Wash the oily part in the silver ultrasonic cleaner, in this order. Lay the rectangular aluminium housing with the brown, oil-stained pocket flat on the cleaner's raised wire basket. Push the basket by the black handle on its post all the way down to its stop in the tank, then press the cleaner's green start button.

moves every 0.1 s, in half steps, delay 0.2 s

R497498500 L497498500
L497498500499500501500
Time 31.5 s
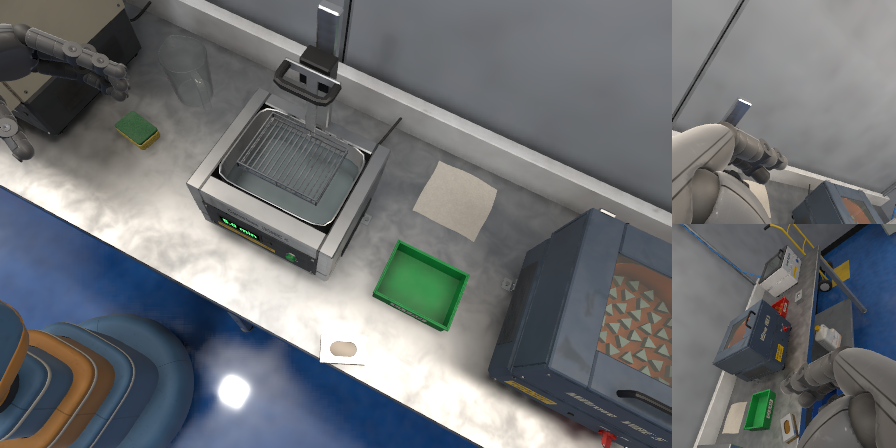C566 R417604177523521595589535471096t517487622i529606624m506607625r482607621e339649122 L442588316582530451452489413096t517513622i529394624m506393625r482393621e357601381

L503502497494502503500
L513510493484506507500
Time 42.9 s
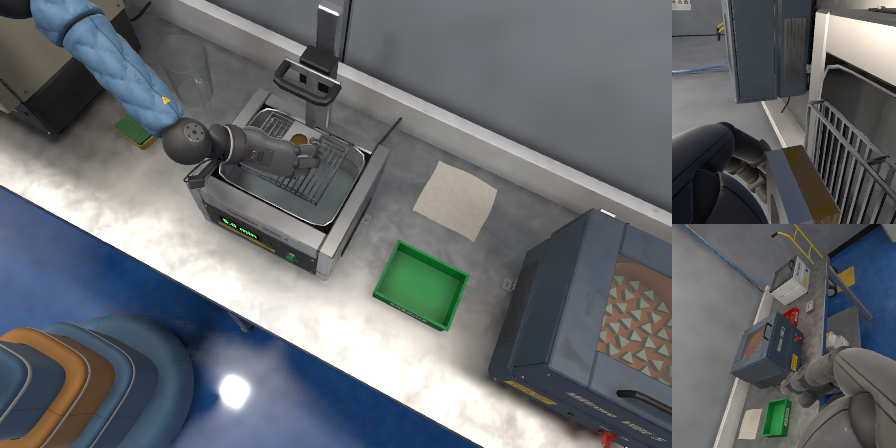C566 R417574177523521595589535471096t517487622i529606624m506607625r482607621e334615121 L494671362536560571411500545054t517488624i527418625m506417625r485425621e398603378

hold
L497494497t503473495
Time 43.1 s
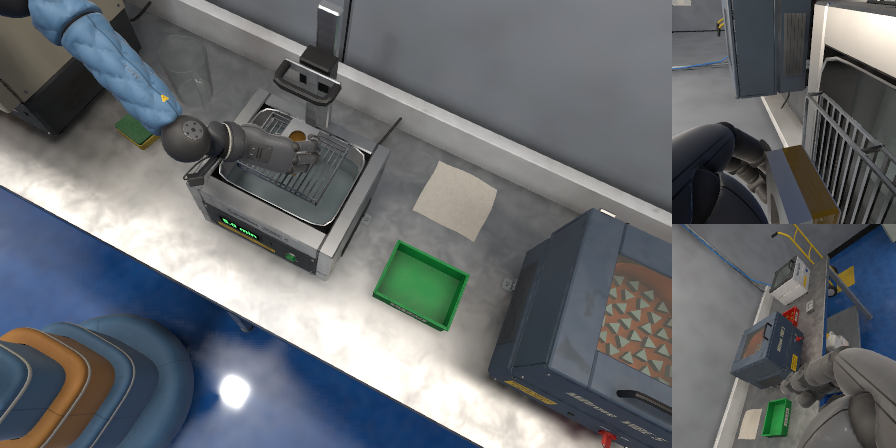C566 R417574177523521595589535471096t517487622i529606624m506607625r482607621e334615121 L493671363536560571411500545054t517488624i527418625m506417625r485425621e397603378

L497500497
L496518501
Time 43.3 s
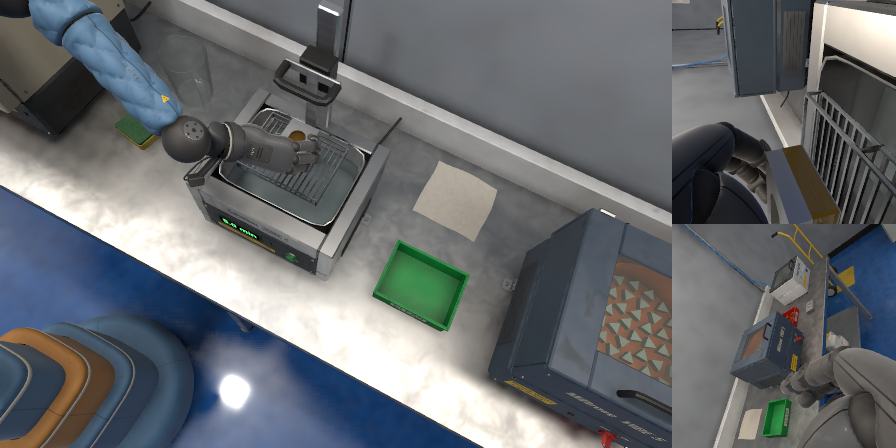C566 R417574177523521595589536471096t517487622i529606624m506607625r482607621e334615121 L493671363535560572410500544054t517488624i527418625m506417625r485425621e397603378

L494532503
L496530501
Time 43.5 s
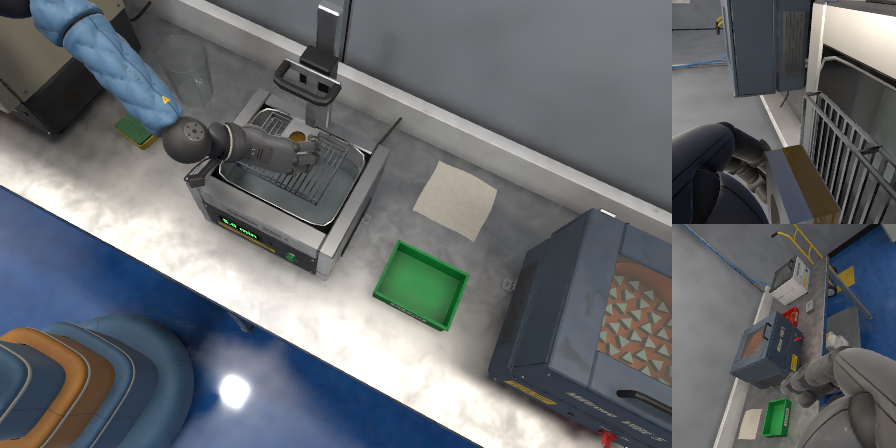C566 R417574177523521595589536471096t517487622i529606624m506607625r482607621e334615121 L493672363535560572410500544054t518488624i527418625m506417625r485425621e398603378

L496524501
L496518498
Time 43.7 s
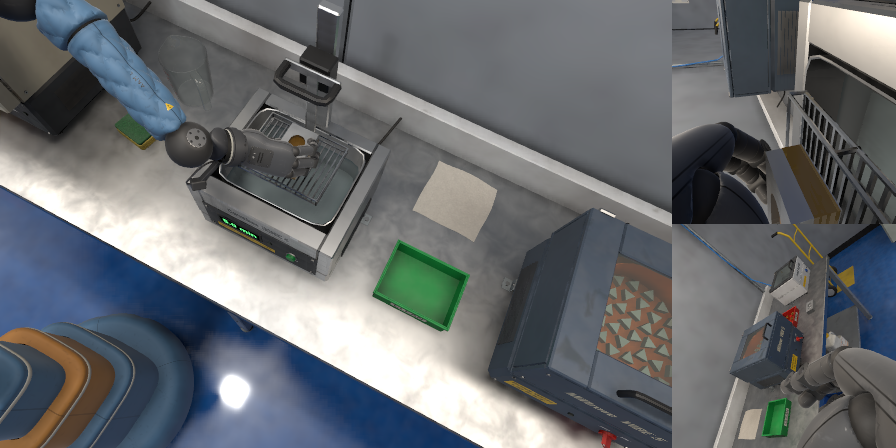C566 R417574177523521595589536471096t517487622i529606624m506607625r482607621e334615121 L493677363535560572410500544054t518488624i527418625m506417625r485425621e399604377

L496514498t501483498i499511499m500506499
Lt500497500i500502500m500501500
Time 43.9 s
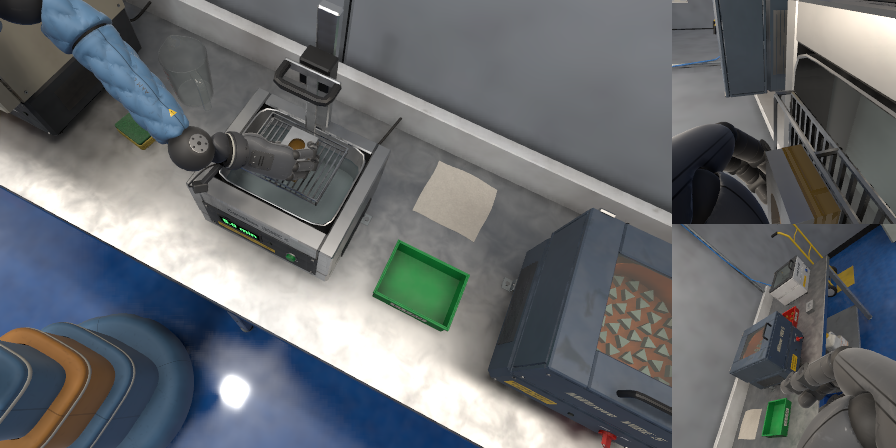C566 R417574177523521595589536471096t517487622i529606624m506607625r482607621e334615121 L493680364535560572410500544054t518488624i527418625m506417625r485425621e400604376

L496498498t500501500i500499500m500499500r500499500
Lt500501500i500498500m500498500r500498500
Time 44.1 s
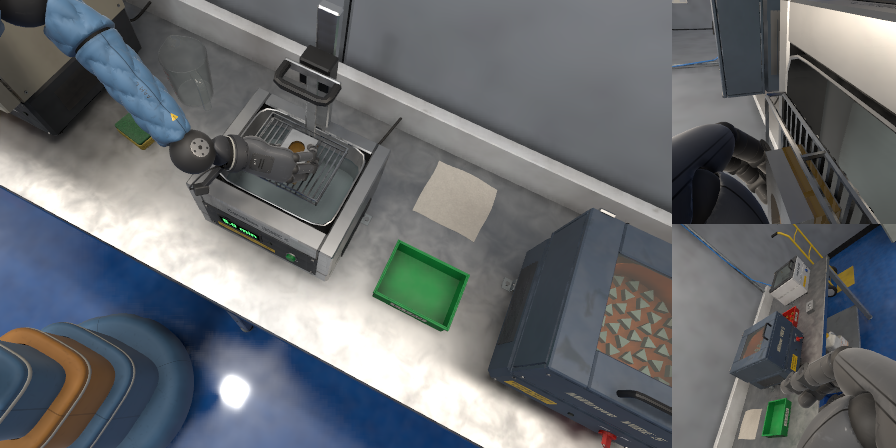C566 R417574177523521595589536471096t517487622i529606624m506607625r482607621e334615121 L493682364535560572410500544055t518489624i527418625m506417625r485425621e402604375

Lt500501500i500498500m500498500r500497500
Lt500502500i500498500m500498500r500497500
Lt500508500i501494500m500494500r499490500
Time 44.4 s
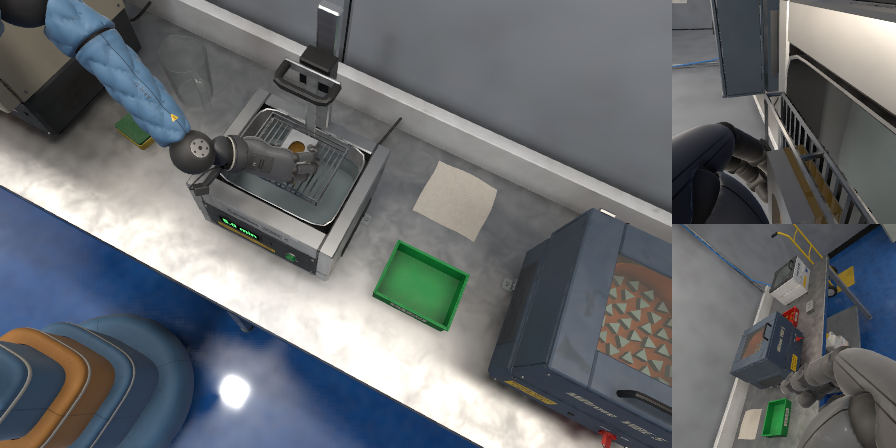C566 R417574177523521595589535471096t517487622i529606624m506607625r482607621e334615121 L493681364535560572410500544059t518491624i527415625m506415625r485424621e402605375

Lt499507500m500495500r499488500
Lt499504500i500497500m500497500
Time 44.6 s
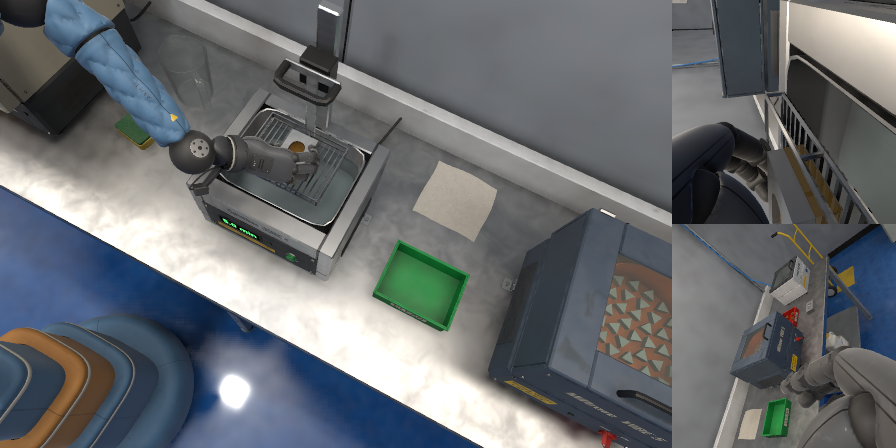C566 R417574177523521595589535471096t517487622i529606624m506607625r482607621e334615121 L493681364535560572410500544061t518492624i527414625m506414625r485422621e402605375

hold
Lt500499500i500501500
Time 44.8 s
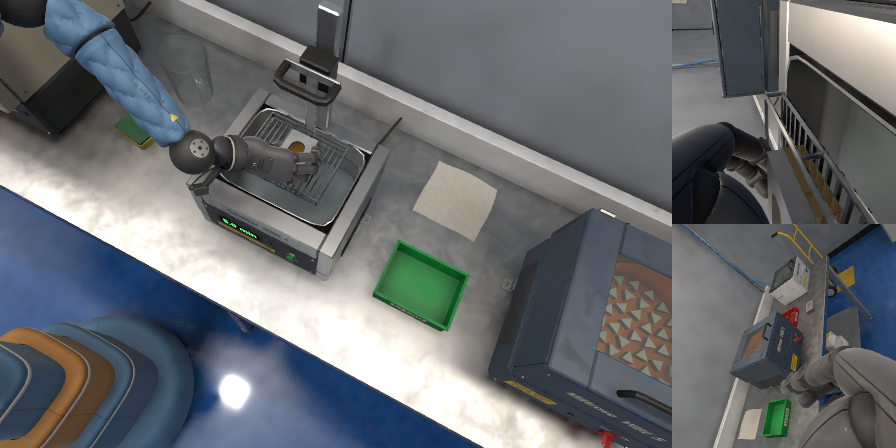C566 R417574177523521595589536471096t517487622i529606624m506607625r482607621e334615121 L493681364535560572410500544071t517497624i528410625m506410625r484413621e402605375

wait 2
L495474491
L490450484
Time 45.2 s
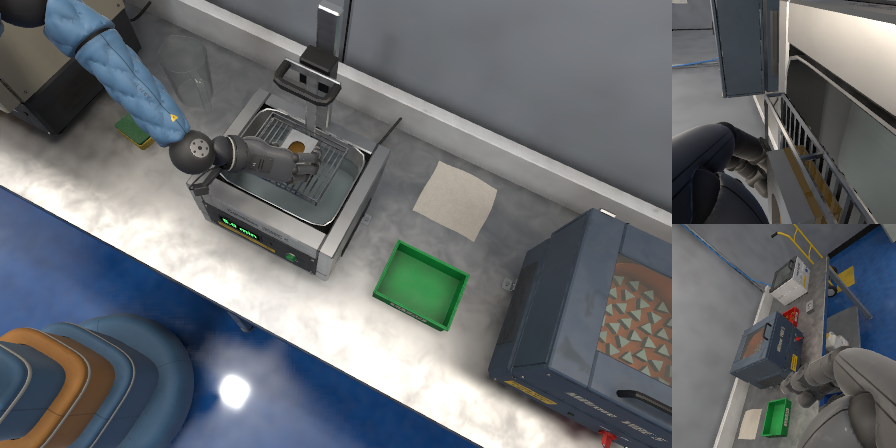C566 R417574177523521595589536471096t517487622i529606624m506607625r482607621e334615121 L493681364535560572410500544070t517497624i527410625m506410625r484411621e402605375

L486438483496494493500
L485438481490490484500t500504500i500496500m500496500r500495500
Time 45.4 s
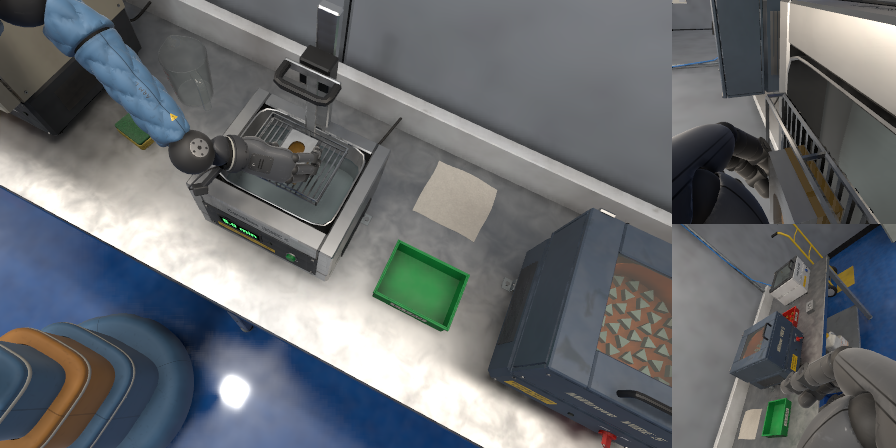C566 R417575177523521595589536471096t517487622i529606624m506607625r482607621e334615121 L493680363535560572410500544070t517497624i527411625m506410625r484411621e401604376

L485446481486486477500t500509500i501490500m500490500r499490500
L486454483482484473500t500509500r499490500
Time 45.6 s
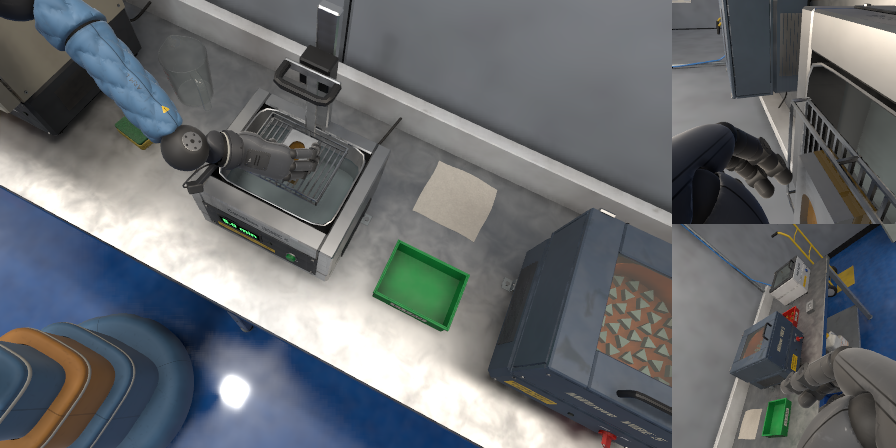C566 R417574177523521595589535471096t517487622i529606624m506607625r482607621e334615121 L492673361535560571410502543070t517497624i527411625m506410625r484411621e398603377

L486462486481482471500
L486468488482482473500
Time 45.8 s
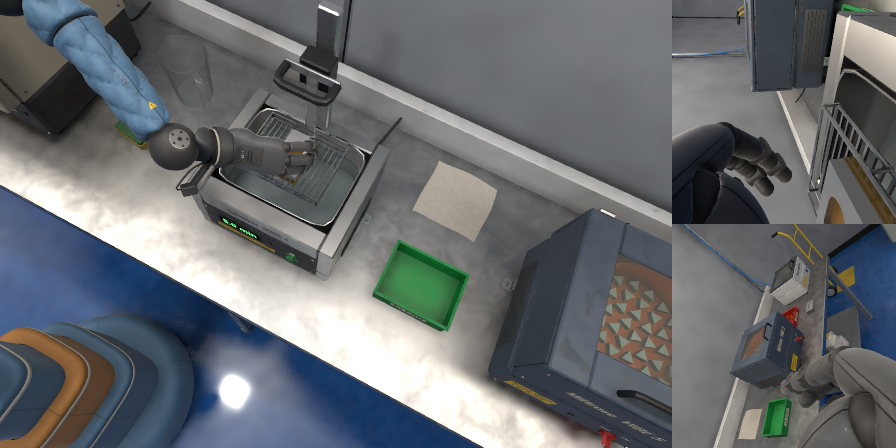C566 R417574177523521595589535471096t517487622i529606624m506607625r482607621e334615121 L490668359537561570408512538078t517501624i528406625m506406625r483406621e396603379

L487472490482484473500
L487472490482484473500
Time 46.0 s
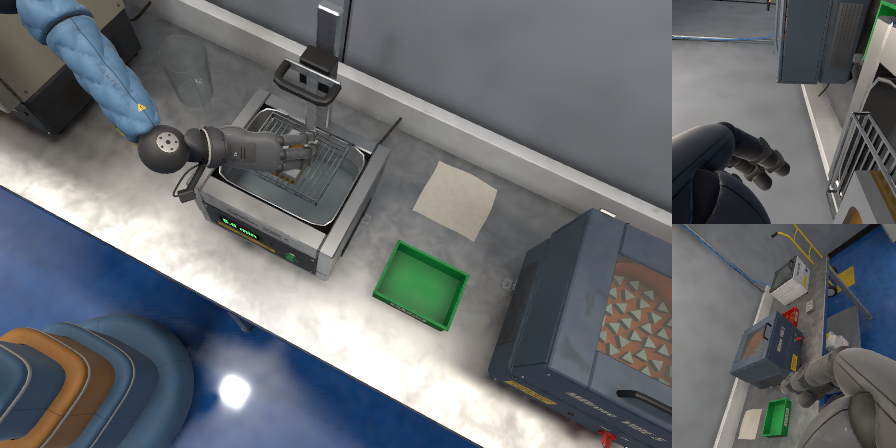C566 R417574177523521595589536471096t517487622i529606624m506607625r482607621e334615121 L489664357539562568408525530089t517506624i528401625m506401625r483400621e395603379

L489472491482482473500
L489470491482482473500
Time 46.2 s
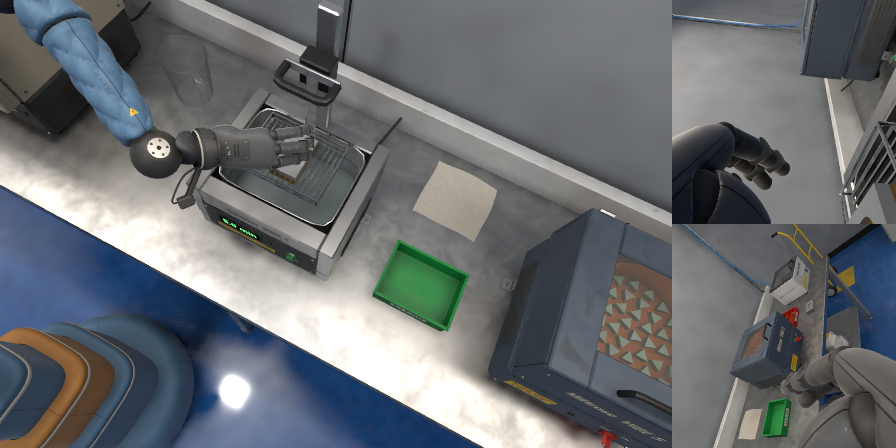C566 R417574177523521595589536471096t517487622i529606624m506607625r482607621e334615121 L488661356541563566409536523089t517506624i528401625m506400625r483400621e395603379

L492470494482482473500
L494470497482482473500
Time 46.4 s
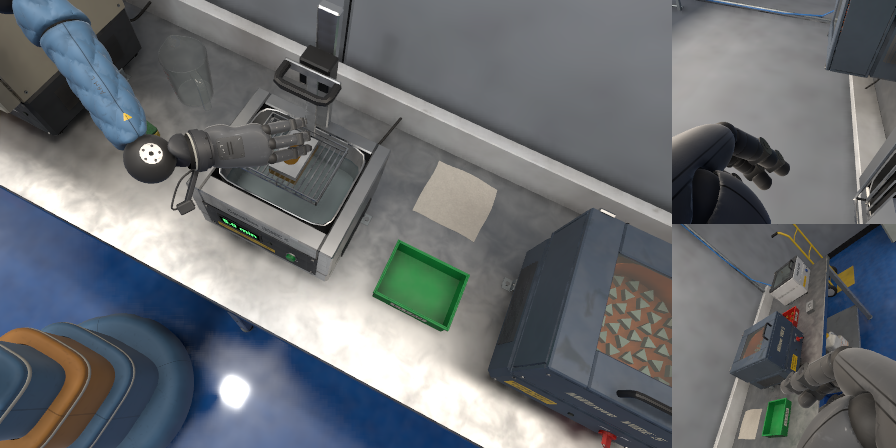C566 R417574177523521595589535471096t517487622i529606624m506607625r482607621e334615121 L487658355543563564412546514089t517506624i528401625m506400625r483400621e395603379

L494468500482484473500
L497468503482484473500
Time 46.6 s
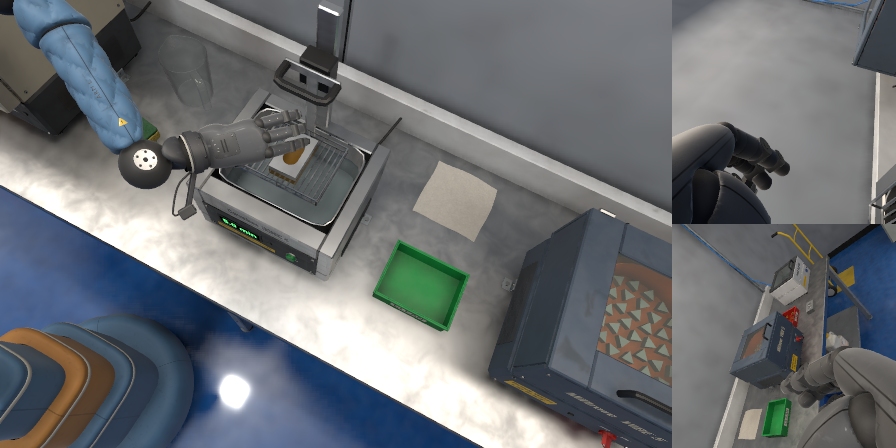C566 R417574177523521595589536471096t517487622i529606624m506607625r482607621e334615121 L486655355546563563417556504089t517506624i528401625m506400625r483400621e396603379

L498468507482482473500
L501466510484482474500
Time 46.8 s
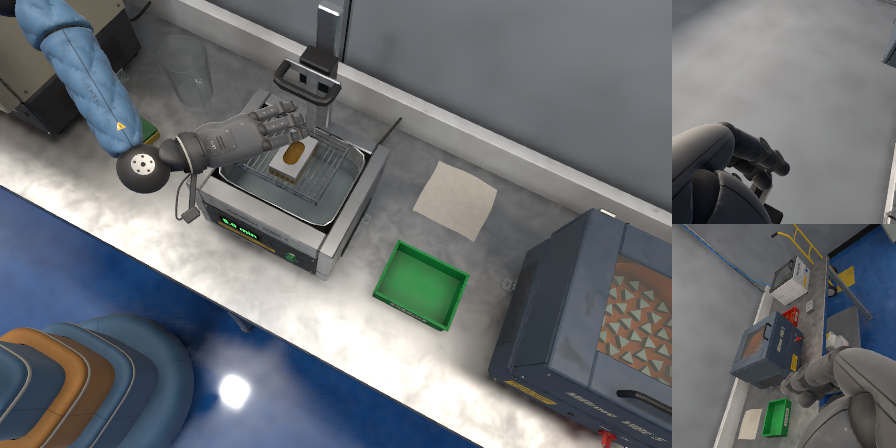C566 R417574177523521595589536471096t517487622i529606624m506607625r482607621e334615121 L486652354548563561423564495089t517506624i528401625m506400625r483400621e397603378

L504464513484482474500
L505464517482482473500
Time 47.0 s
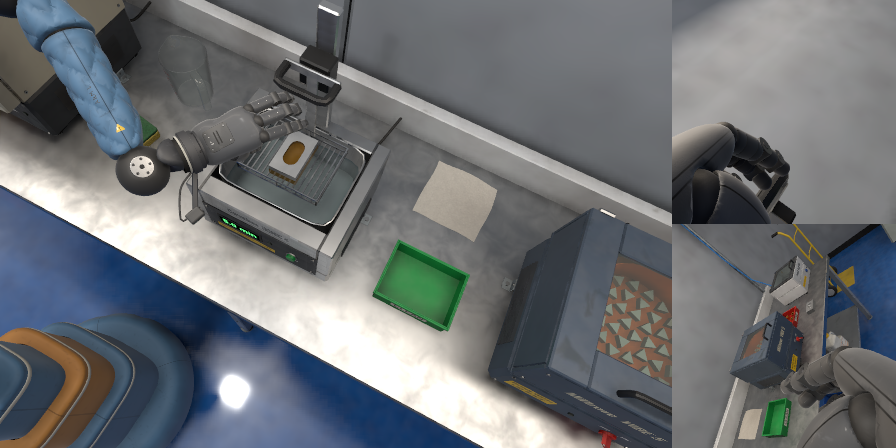C566 R417574177523521595589535471096t517487622i529606624m506607625r482607621e334615121 L486649355551562560431571485089t517506624i528401625m506400625r483400621e398603378

L509468524484484471500
L512476530485484473500
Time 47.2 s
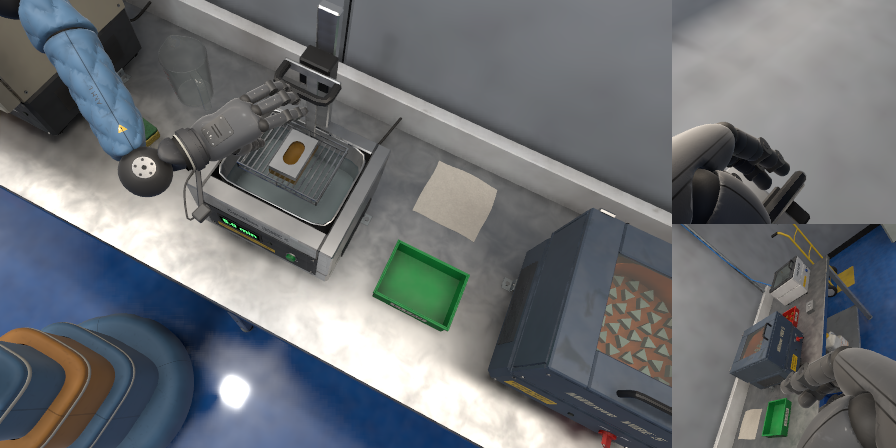C566 R417574177523521595589535471096t517487622i529606624m506607625r482607621e334615121 L487645357553561559439576476089t517506624i528401625m506400625r483400621e399603377

L516496537488488481500
L516518540493494490500
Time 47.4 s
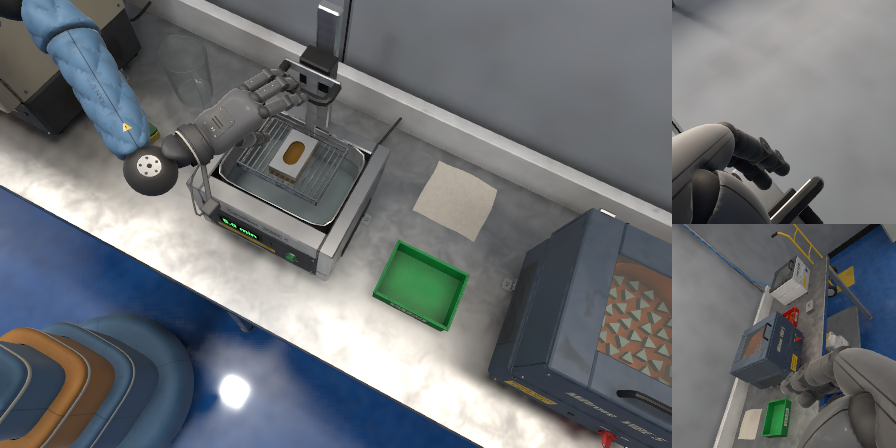C566 R417574177523521595589535471096t517487622i529606624m506607625r482607621e334615121 L489642359555559559450580467089t517506624i528401625m506400625r483400621e400603377

L511532529
L504538513
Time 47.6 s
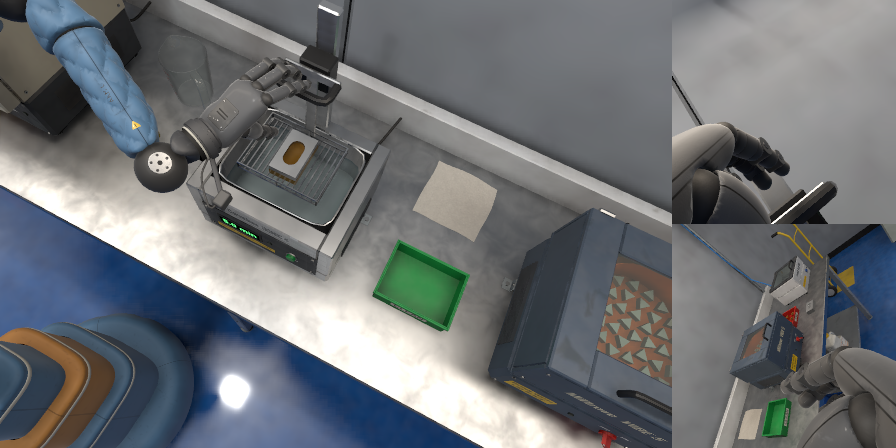C566 R417574177523521595589535471096t517487622i529606624m506607625r482607621e334615121 L491641363557558558458581460089t517506624i528401625m506400625r483400621e401603376

L498542504
L497546500
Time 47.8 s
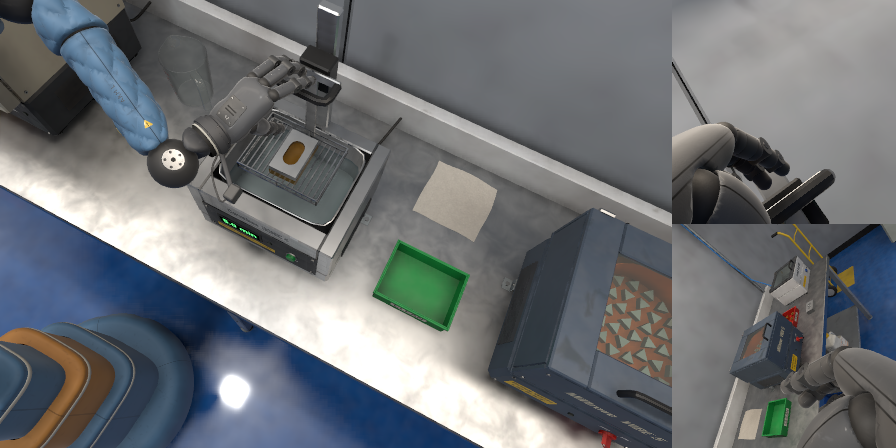C566 R417574177523521595589535471096t517487622i529606624m506607625r482607621e334615121 L493645367557558558459582459089t517506624i528401625m506400625r483400621e401604376

L496554498
L496568498i499507502e537508475
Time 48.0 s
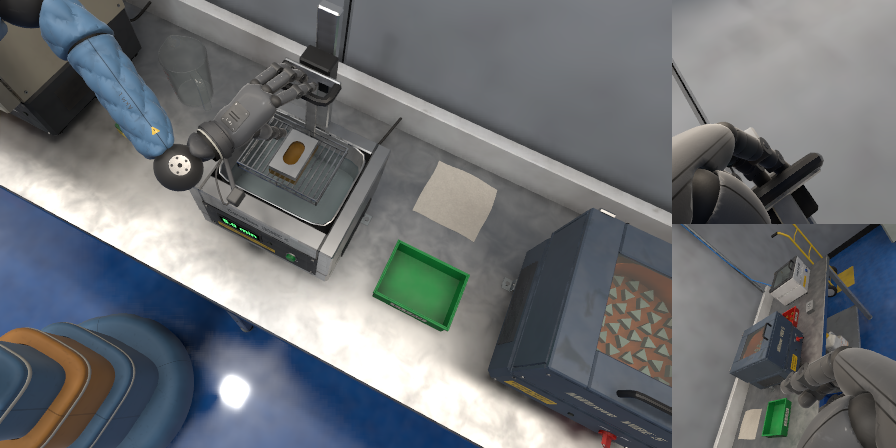C566 R417574177523521595589535471096t517487622i529606624m506607625r482607621e334615121 L493650367558557558459582459090t517506624i529399625m506400625r483400621e403604374

L497576500i499512504e536514471
L500570500i498515505
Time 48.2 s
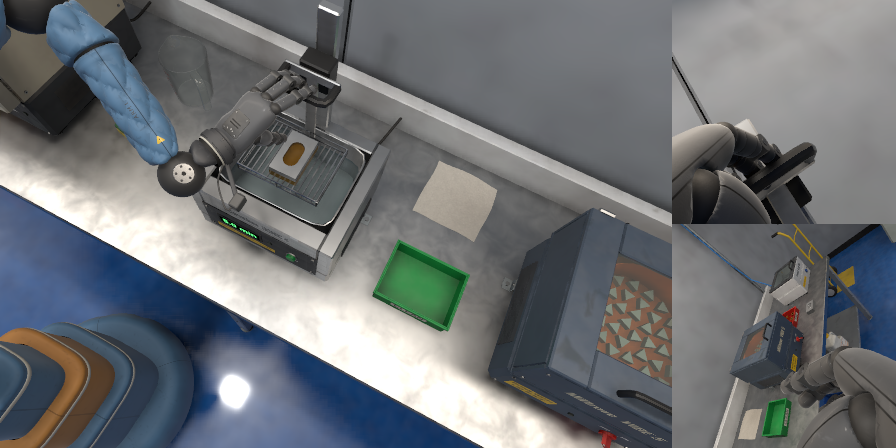C566 R416574177523521595589535471096t517487622i529606624m506607625r482607621e334615121 L493654367558556559461583460094t517506624i529391622m506400625r483400621e406606373

L496570498i499514504
L496566498i499515503
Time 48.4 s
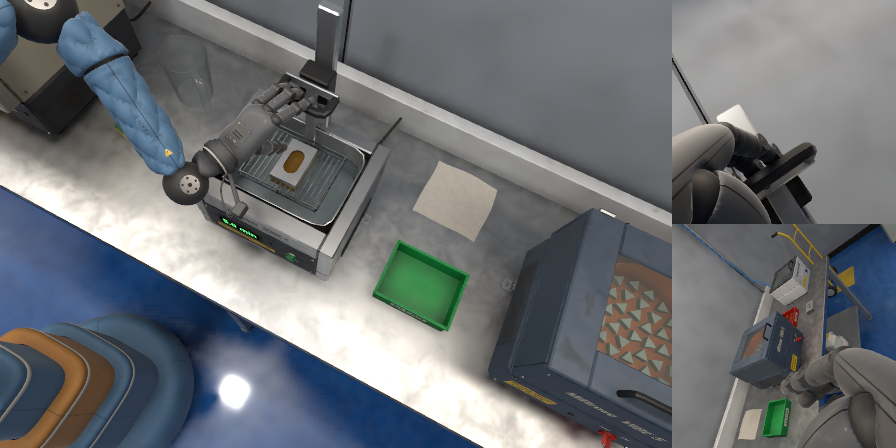C566 R417575177523521595589536471096t517487622i529606624m506607625r482607621e334615121 L493662367558556559461583460093t517506624i529393623m506400625r483400621e410607370

L496554498i499514503
L496542498i499515503
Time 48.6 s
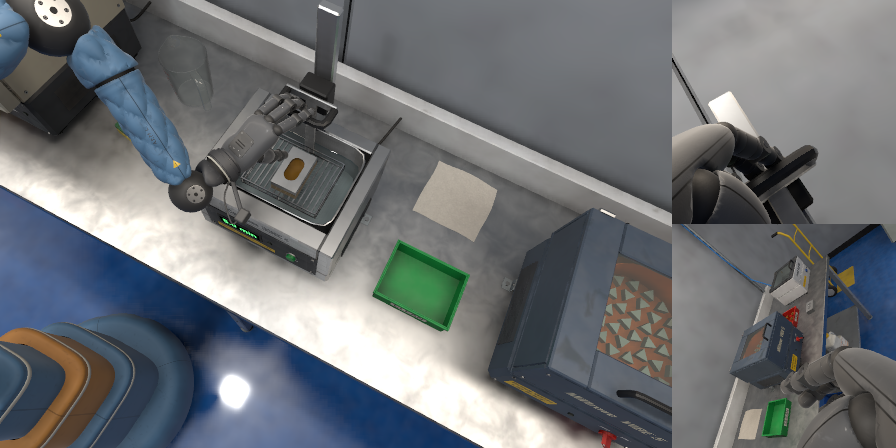C566 R417574177523521595589535471096t517487622i529606624m506607625r482607621e334615121 L493669367558556559461583460092t517506624i529395624m506400625r483400621e413609367

L496536498i499514503
L494534497i499515503
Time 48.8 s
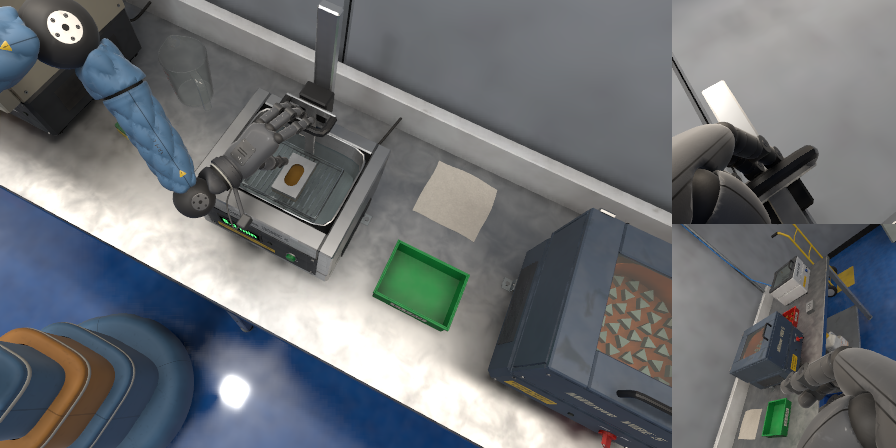C566 R417574177523521595589535471096t517487622i529606624m506607625r482607621e334615121 L493675367558556559461583459091t517506624i529397624m506400625r483400621e415612364

L494534497
L494530497i498516503
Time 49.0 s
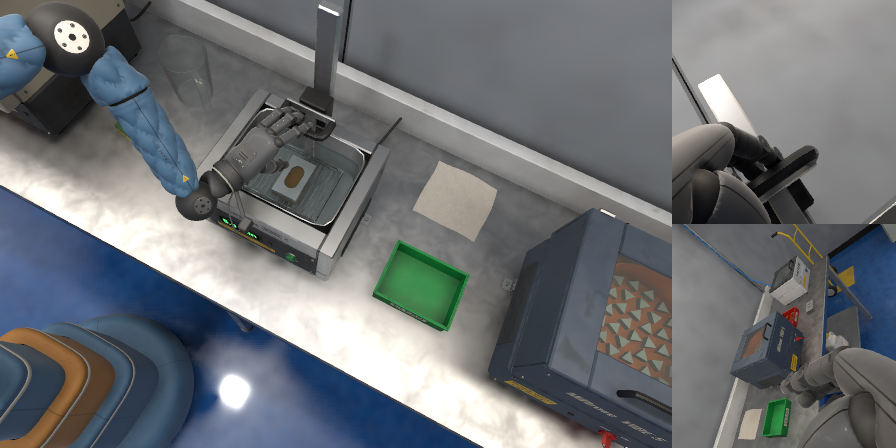C566 R417574177523521595589535471096t517487622i529606624m506607625r482607621e334615121 L493678367558556559461583459091t517506624i529397624m506400625r483400621e416613363

L494520497i498517503
hold
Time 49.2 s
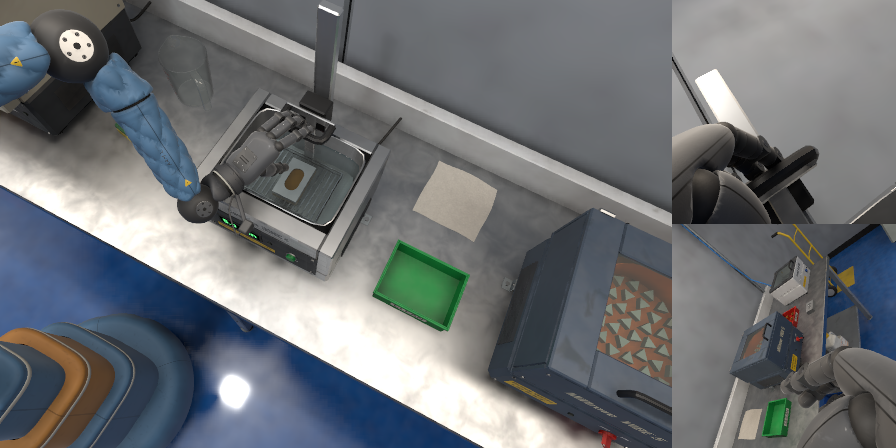C566 R417574177523521595589535471096t517487622i529606624m506607625r482607621e334615121 L493681367558556559461583459091t517506624i529397624m506400625r483400621e417615361

Li498522504
Li498523504
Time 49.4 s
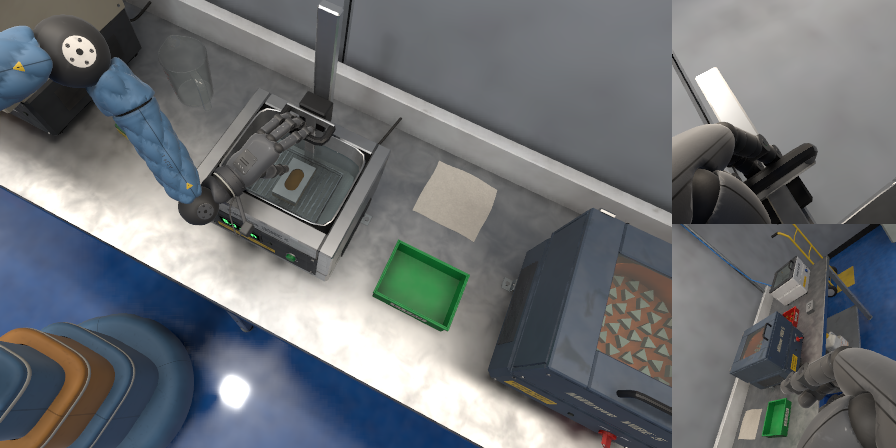C566 R416574176523521595589535471096t517487622i529606624m506607625r482607621e334615121 L493682367558556559461583460093t517506624i529394623m506400625r483400621e417616360

L494512497t500499500i498515504m500502500r500502500
L493492493t500493500i499508503m500507500r501508500
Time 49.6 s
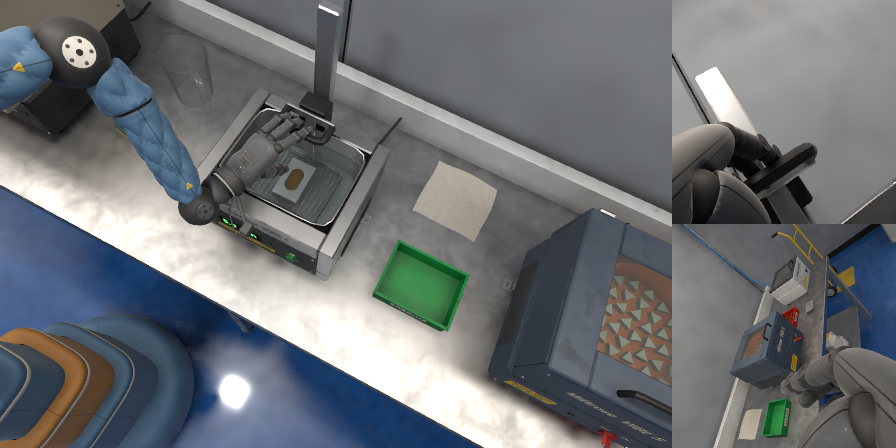C566 R416574176523521595589535471096t517487622i529606624m506607625r482607621e334615121 L493682367558556559462583460093t517506624i529394623m506400625r483400621e418616360

L490470484t500489499i499507502m500511499r501511500
L485444467i499505502m500511500r501511500
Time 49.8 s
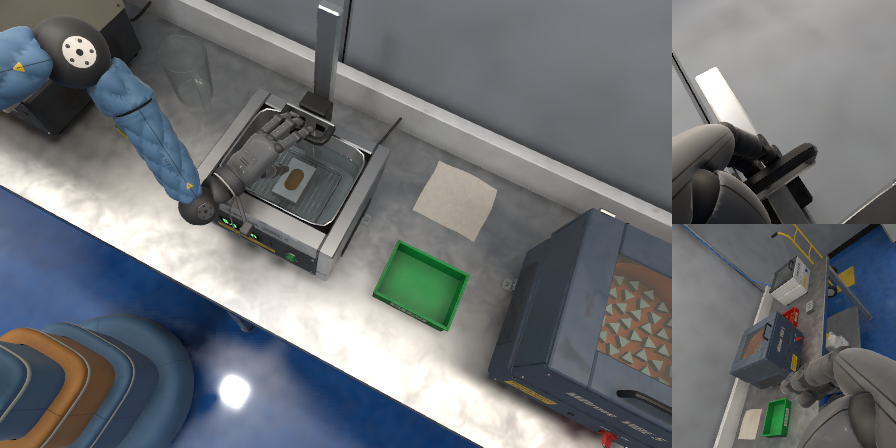C566 R417574176523521595589535471096t517487622i529606624m506607625r482607621e334615121 L493682367558556559462583460092t517506624i529394623m506400625r483400621e417616360

L480432444503506503500t499500500m500499500r500501500
L473454420506510503500t500491501i499509501m500505500r500498500
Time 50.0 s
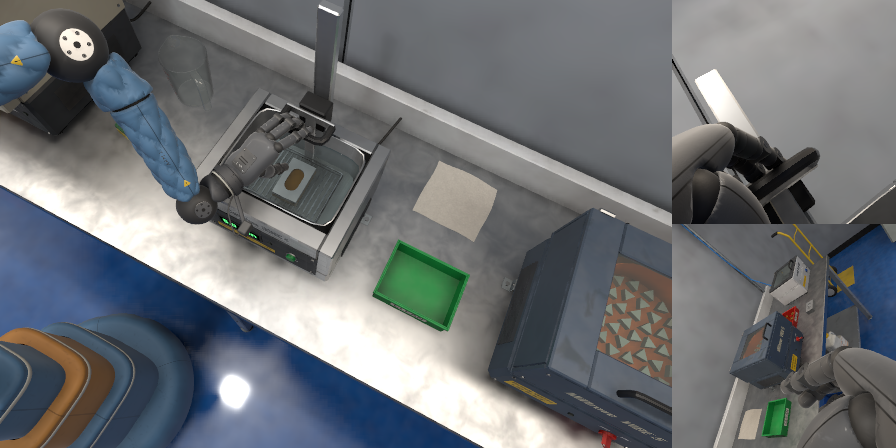C566 R417575177523521595589536471096t517487622i529606624m506607625r482607621e334615121 L492679367557557558460582459082t517499624i529398624m506405625r483407621e416614362

L472484405507510504500t501474498i498522500m500509499r500502500
L474500398508512506500t500500499i500499499m500502499r500502500e536514460
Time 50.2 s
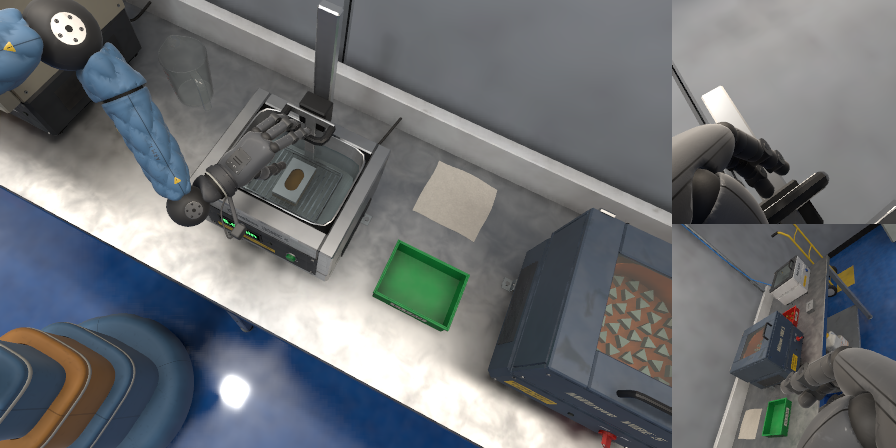C566 R417574177523521595589536471096t517487622i529606624m506607625r482607621e334615121 L491672361558558558458582460075t517496623i529399625m506410625r484411621e414611365

L474504400510512504500t500505499i500496498m500501500r500504500e536516457
L476502409508512503500i500498499e533516457
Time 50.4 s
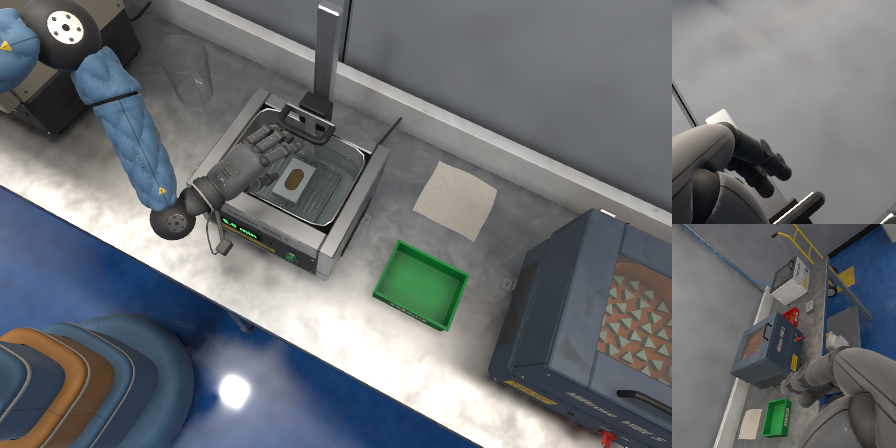C566 R416574177523521595589535471096t517487622i529606624m506607625r482607621e334615121 L488670350559557557455582464060t517487624i527410626m506413625r484410621e416612363

L476506417507512504500e526522461
L479508423504510504500m500501500e506544477
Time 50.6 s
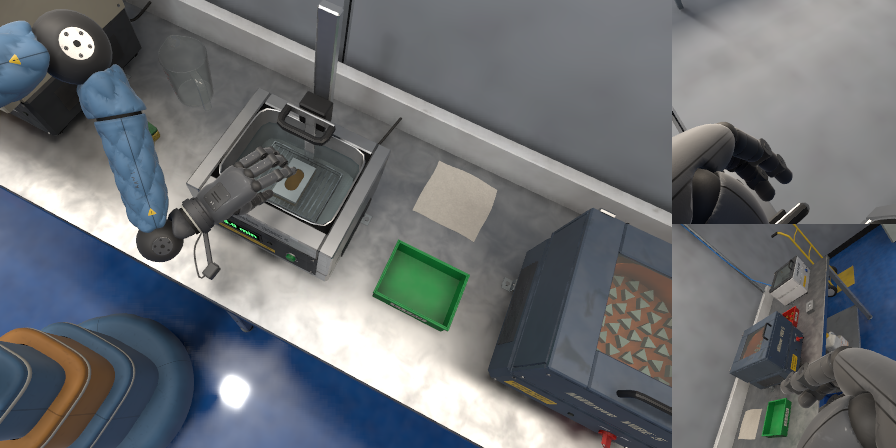C566 R417575177523521595589536471096t517487622i529606624m506607625r482607621e334615121 L485671339561556556452582469063t517489624i528406625m506413624r484412621e420613358

L483514436504508504500i500504500e489564488
L486518447506508503500e486562488
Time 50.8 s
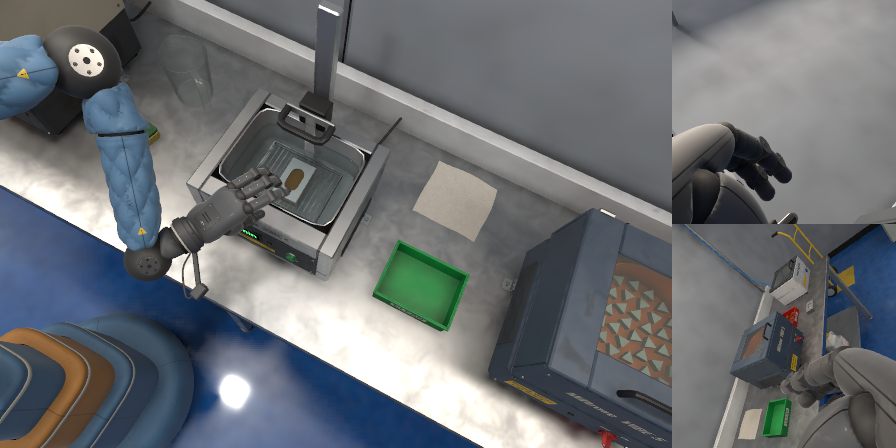C566 R417574177523521595589536471096t517487622i529606624m506607625r482607621e334615121 L483672330563556555450582474064t517492623i527410625m506413625r484413621e423615354

L488524447506508503500e490556481
L490542440506510503500e501554463
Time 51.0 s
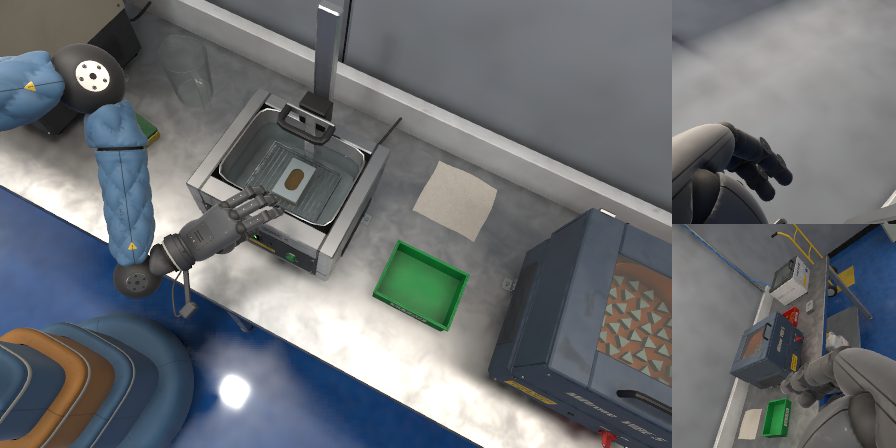C566 R417574177523521595589536471096t517487622i529606624m506607625r482607621e334615121 L481674323563556554447582476063t517492623i527412625m506414625r484413621e422622353

L491564436507514504500
L496582443507514504500
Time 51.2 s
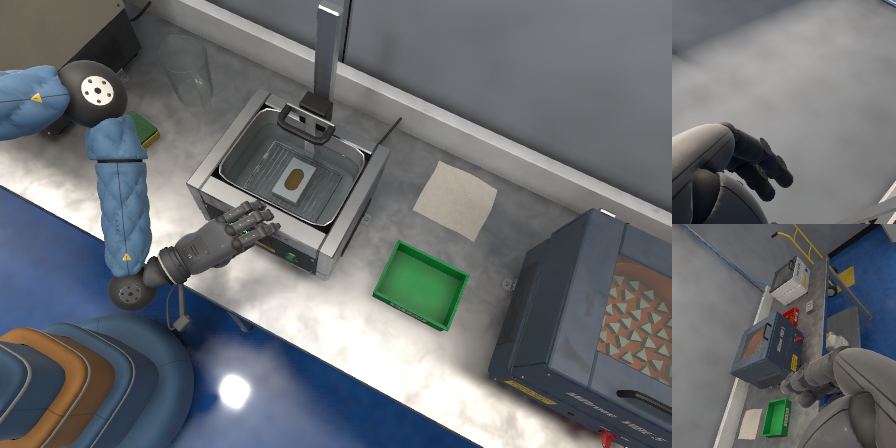C566 R417574177523521595589535471096t517487622i529606624m506607625r482607621e334615121 L480676317564556553446582480062t517492623i527414625m506414624r484413621e420629351

L501590458507512504500
L506596472506510503500e495550446
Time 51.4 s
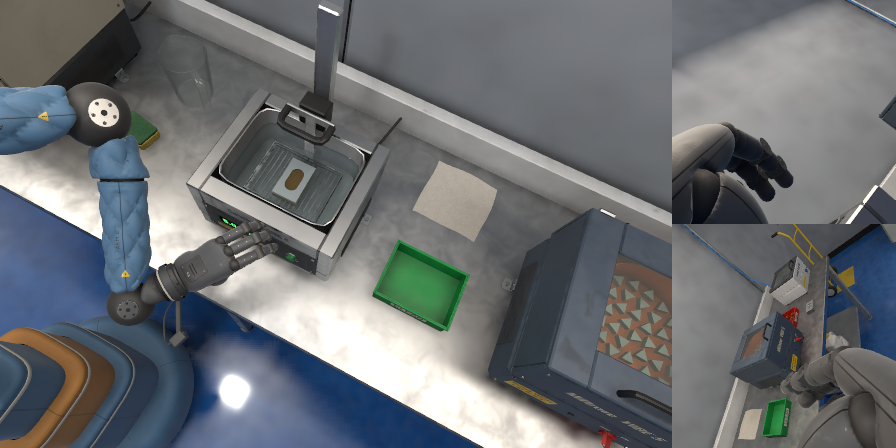C566 R417574177523521595589535471096t517487622i529606624m506607625r482607621e334615121 L479683310566555551444581485062t517492623i527414625m506414624r484413621e421634346

L507598482506510503500e493548446
L507600485504510504500e486550445
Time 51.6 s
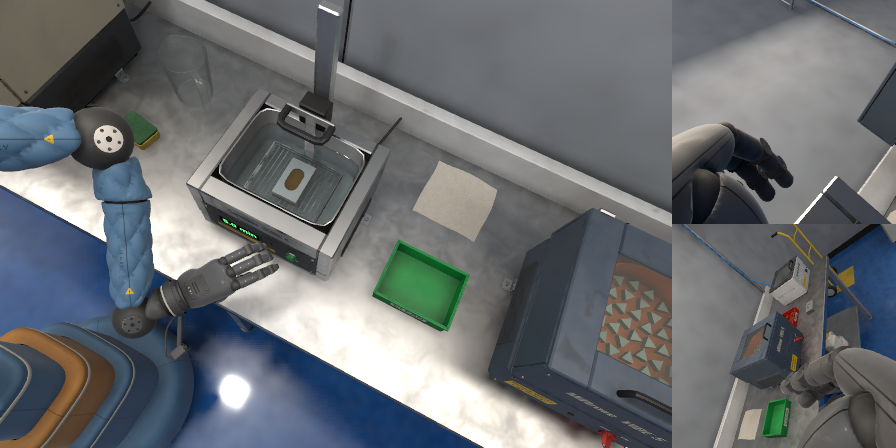C566 R417575176523521595589536471096t517487622i529606624m506607625r482607621e334615121 L479694305567555550442581490062t517492623i527414625m506414624r484413621e421641340

L510598487504510504500e481552443
L517586503504508504500e480544450
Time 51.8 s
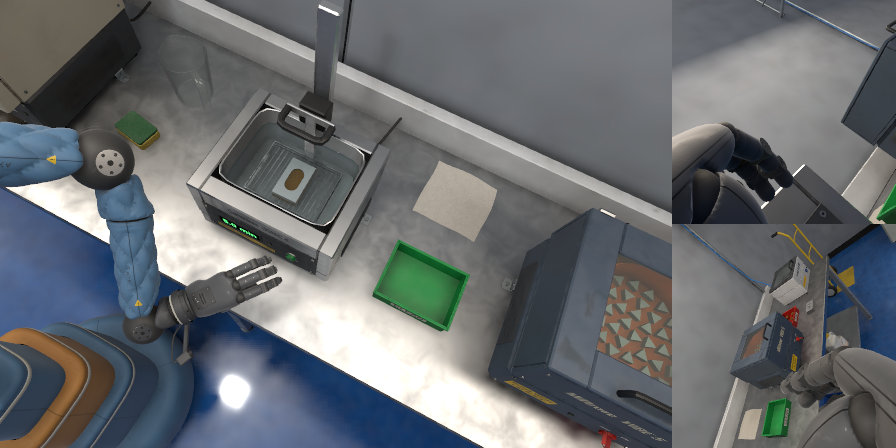C566 R417574177523521595589535471096t517487622i529606624m506607625r482607621e334615121 L481705303568554549441580494062t517492623i527414625m506414624r484413621e420646334

L521570522503506503500
L523538536501504501500
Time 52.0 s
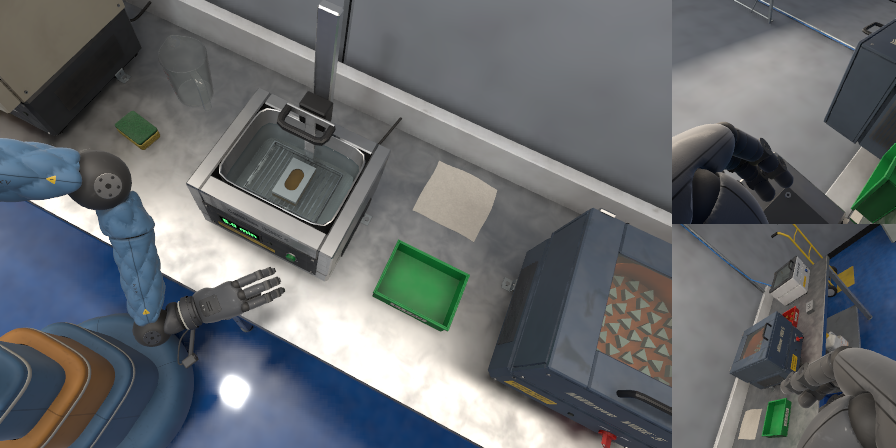C566 R417574177523521595589535471096t517487622i529606624m506607625r482607621e334615121 L482716301569554548440580497062t517492623i527414625m506414624r484413621e418652328

L519512540
L515496536
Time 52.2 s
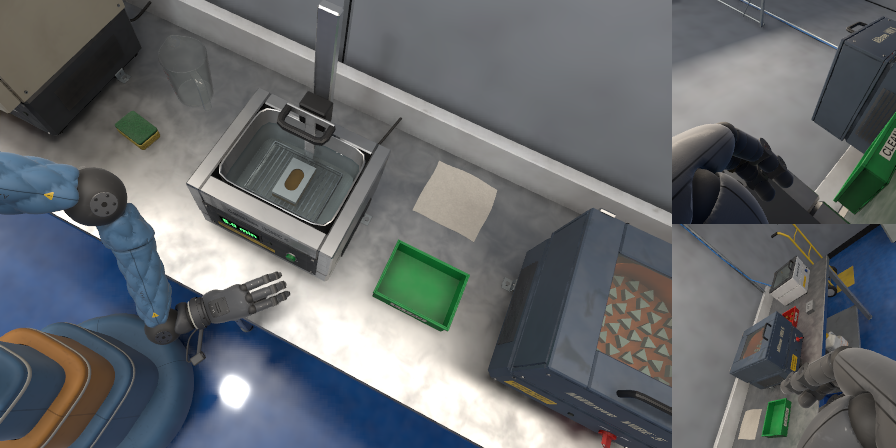C566 R417574176523521595589536471096t517487622i529606624m506607625r482607621e334615121 L485724303570554547439579500062t517492623i527414625m506414624r484413621e415656323

L511496529
L509496524
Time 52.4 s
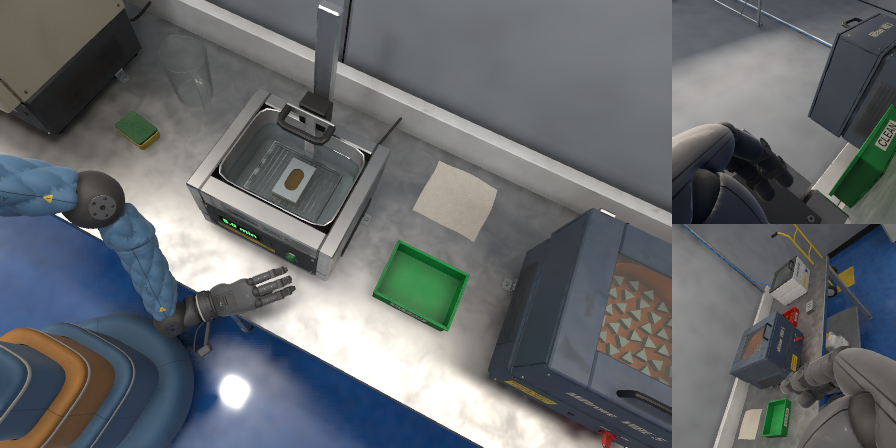C566 R417574177523521595589535471096t517487622i529606624m506607625r482607621e334615121 L487726307570554546438579501062t517492623i527414625m506414624r484413621e415656324

L507496519
L504498513
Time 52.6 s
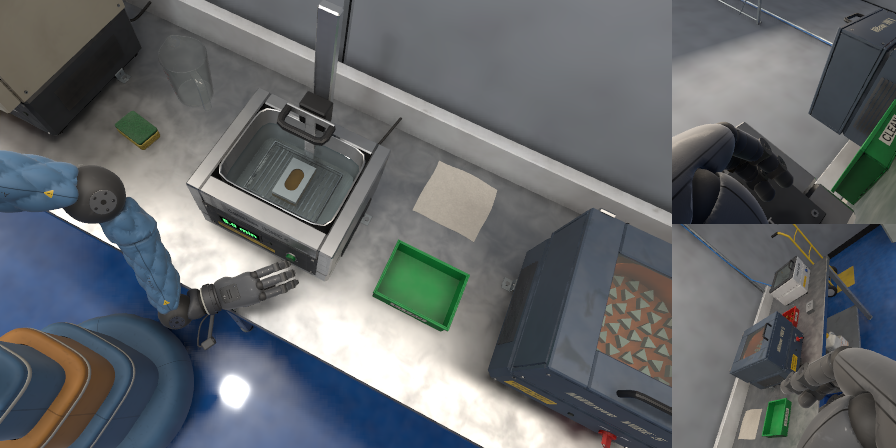C566 R417574177523521595589535471096t517487622i529606624m506607625r482607621e334615121 L489726310570555546438579500062t517492623i527414625m506414624r484413621e415656326

L503498511
hold
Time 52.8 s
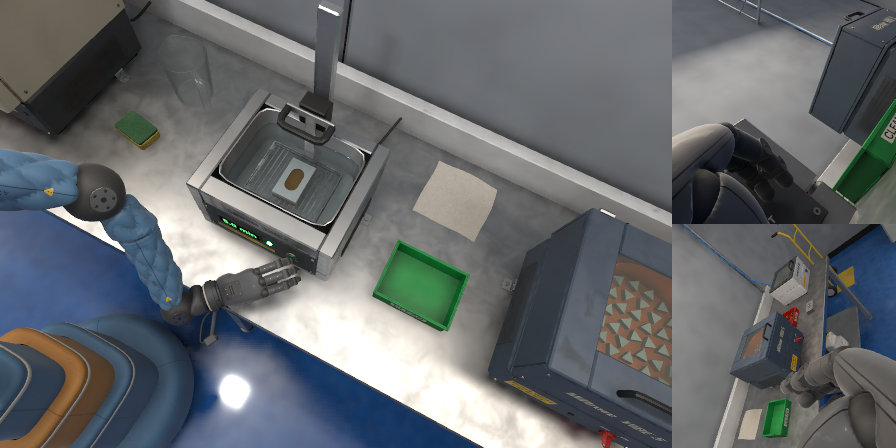C566 R417574176523521595589535471096t517487622i529606624m506607625r482607621e334615121 L489726311570554546438579501062t517492623i527414625m506414624r484415621e415655326

hold
L492498491
